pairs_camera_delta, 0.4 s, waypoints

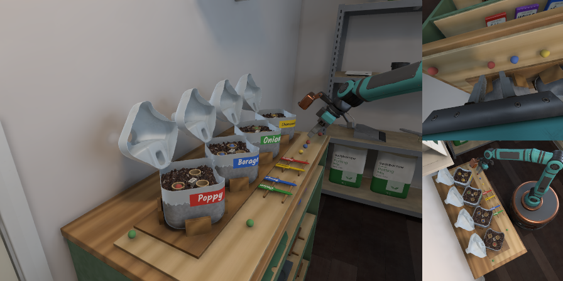R 437 -32 1103, -47 67 58, -53 31 -79, 29. Camera 436, -2 -93 -36

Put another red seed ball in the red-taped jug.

position x=-7 y=+32 z=+17 rotation rx=+0.1 ry=+0.1 rz=-0.1
